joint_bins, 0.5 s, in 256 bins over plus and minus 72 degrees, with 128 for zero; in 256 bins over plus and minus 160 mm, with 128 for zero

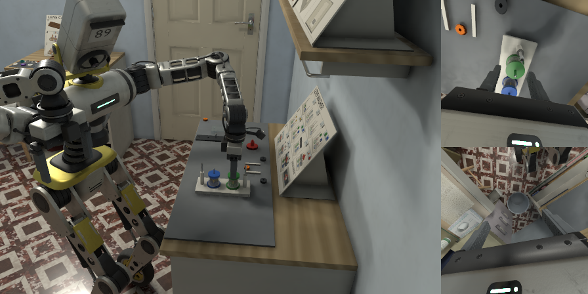R joints -3 115 36 124 -50 100 -133, 278 -292 1080, 0 0 -100, 0 100 0, 110. L joints 103 42 -113 97 -82 75 77, 466 198 851, 0 0 -100, 41 -91 0, 56. Torso joints 336. Base. Camera 922 -746 1539, -41 76 -50, 87 49 2

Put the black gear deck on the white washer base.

128 128 128 128 128 128 128 255 141 157 125 152 127 137 123 117 129 128 128 128
